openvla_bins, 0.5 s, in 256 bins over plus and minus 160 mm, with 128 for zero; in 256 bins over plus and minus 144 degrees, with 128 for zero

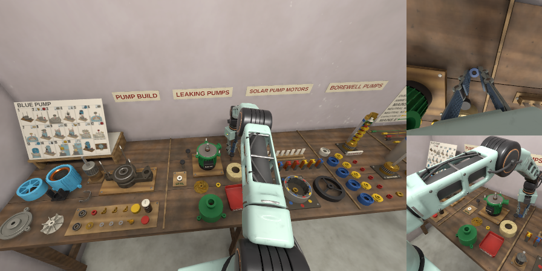R 175 91 1034, 0 75 66, 88 -31 35, 25. Base. Camera 779, 0 -75 -66

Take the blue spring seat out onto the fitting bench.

128 129 129 128 128 128 76 128 128 128
